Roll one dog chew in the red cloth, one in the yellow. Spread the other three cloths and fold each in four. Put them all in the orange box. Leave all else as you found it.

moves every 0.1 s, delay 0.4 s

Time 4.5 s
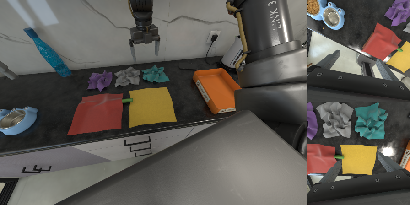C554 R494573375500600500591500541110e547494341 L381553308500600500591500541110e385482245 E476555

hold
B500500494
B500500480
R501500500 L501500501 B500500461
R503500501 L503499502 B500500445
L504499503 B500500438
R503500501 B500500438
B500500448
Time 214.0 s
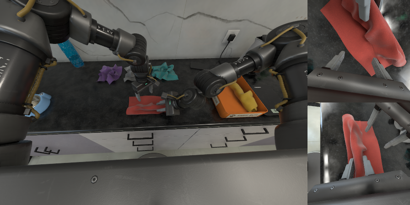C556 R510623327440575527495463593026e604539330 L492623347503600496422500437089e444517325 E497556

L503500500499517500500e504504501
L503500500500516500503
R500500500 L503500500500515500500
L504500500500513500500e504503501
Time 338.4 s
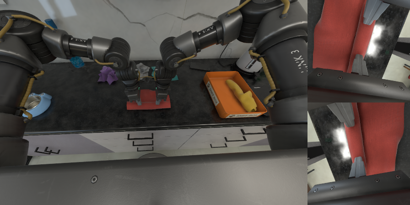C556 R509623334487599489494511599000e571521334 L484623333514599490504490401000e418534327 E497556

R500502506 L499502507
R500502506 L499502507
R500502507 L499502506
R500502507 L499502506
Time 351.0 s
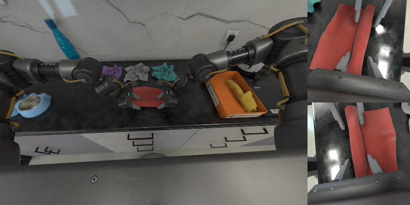C556 R510625335449586509495487599052e601539331 L483625334549586515505515401051e390551317 E497556

L500502500500500500496
R500501500500500500496 L500501500500500500496
L500500500500500500496
L500500500500500500497
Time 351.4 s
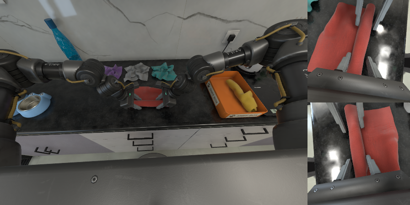C556 R509626335449586509495487599041e600540332 L484626334549586515505515401044e390552317 E497556

R500500500500500500496 L500500500500500500496
hold
R499500500500500500497 L501500499500500500497
hold
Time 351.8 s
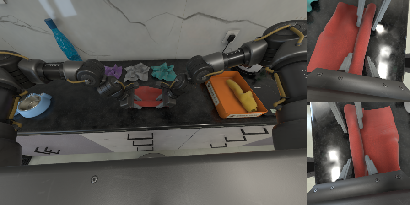C556 R509627335449586509495487599037e600540332 L484626334549586515505515401037e390553317 E497556

hold
hold
hold
R500500499500500500496 L500500500500500500496
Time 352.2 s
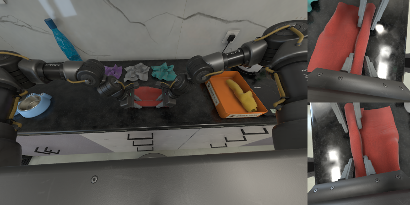C556 R509627335449586509495487599030e600540332 L485626334549586515505515401032e391553317 E497556

hold
R501500500500500500496 L500500500500500500496
hold
R500501499500500500496 L499501501500500500496
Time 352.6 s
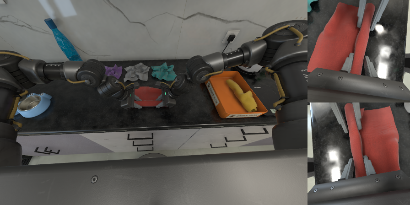C556 R509627335449586509495487599027e600540332 L485626334549586515505515401028e391553317 E497556

R500501499
hold
hold
R500500500496499499500 L500500501496499500500
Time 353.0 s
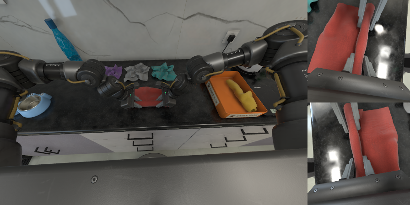C556 R509626335449585509496486599026e601540332 L485626334550586515505515401026e390553317 E497556

R501500500491499499500 L500500501491499500500
R501499500487499499500 L499499501487499500500
R500499500486499499500 L499499501486499500500
R500499500485499498500e493497502 L499499501485499500500
R500498499485499498500 L499498501484499500500
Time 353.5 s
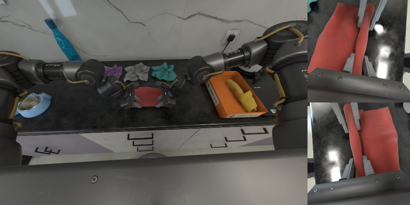C556 R509626335449586507496489599026e600540332 L485626334550586512505511401026e391552318 E497556

R501498499485499499500 L499498501484499500500
R501497500484499499500 L500498501484499500500
R501497500483499499500 L500498501484499500500e511498506
R500497499483499499500 L499497501484499499500
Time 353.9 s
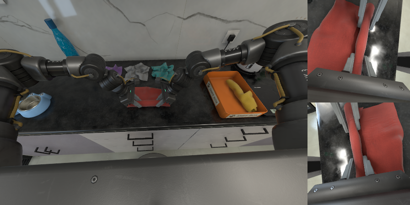C556 R509626335451586490495508600026e599539332 L484626334550586496505492400026e393552319 E497556

R500497499483499499500 L499497500484499499500
R500497499483500499500 L499498500483499499500
R500496500483500499500 L499498501483500500500
R500497500483500500500 L499498501483500500500
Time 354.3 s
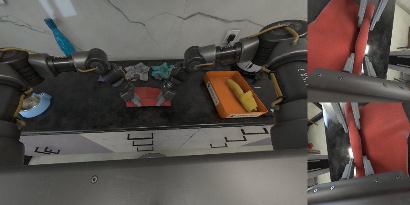C556 R509625335452583472495529595026e596541333 L485625334551583477505471405026e397552320 E497556

R500497499482500500500 L500498501482500500500
R500498499481500499500 L500499500481499500500
R500498500481499499500 L500499501481499500500
R500498500481499499500 L499499500481500500500
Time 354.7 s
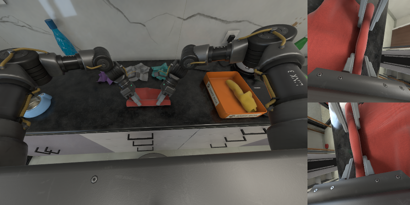C556 R509625335453575454496550586026e591544335 L484625334553575459504450414026e402554323 E497556

R500498500481500499500 L499499501482500499500
R500498500482500499500 L500499500482500500500
R500498500485500500500 L500499501485500500500
R500498500488499500500 L500499501488500500500
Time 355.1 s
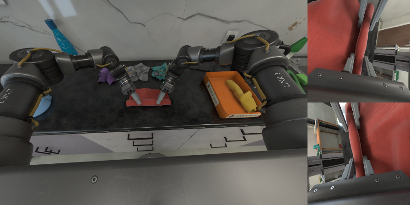C556 R509624335454562437496570571026e583549337 L484624335554561442504430429026e412555326 E497556

R500499500493500500500 L500500500493500500500
hold
hold
R500500499
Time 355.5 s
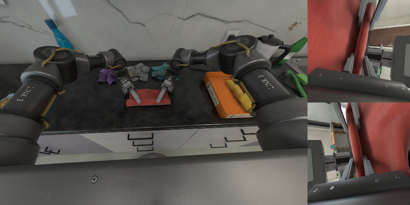C556 R509623336454547424497584554026e575553337 L484623335554546430503416447026e425556329 E497556

hold
hold
L500500500500500501511
L500499499501500501500
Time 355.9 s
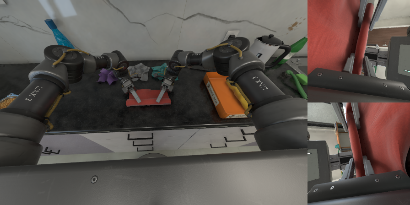C556 R509623336454544422498586550026e573554338 L484623335554543428502413450026e427556330 E497556

hold
L500500499502500501500
L500501500504500501500
L500501500508501501500
L499500500511501501500
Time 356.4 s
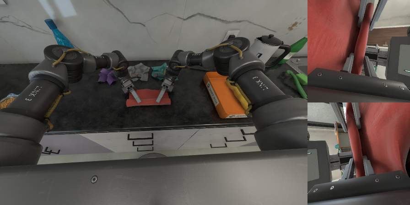C556 R509623336454544423498586550026e574554338 L484622335554544428503414450036e426555330 E497556

L499500501513500501504
L499500502515500500500
L499500502515500500504
L499499501516500501500
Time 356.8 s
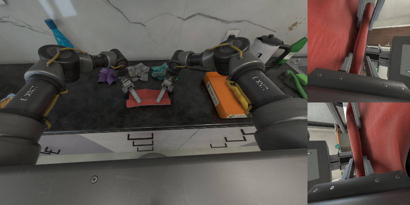C556 R509623336454544422498586550026e574554337 L484623335553549431503417444037e421555329 E497556

L499499500516500501500
L500499500517500501500e476493493
L500499500517500501503
L500499501518500501500
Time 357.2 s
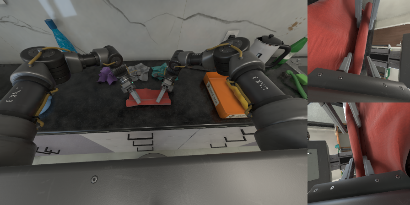C556 R509623336454544422498586550026e574554337 L484623335553562441504429429041e410555326 E497556

L499499500518500500500
L499500500518500500500
L500500500518500501500
L500500500518500501500
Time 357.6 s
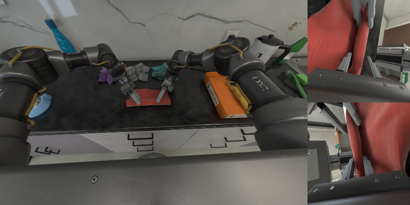C556 R509623336454544422498586550026e574554337 L484622335551574457505448415044e402552323 E497556

L501500500518500501500
L500501500518500501500
L500501500518500501500
L500501500518500501500
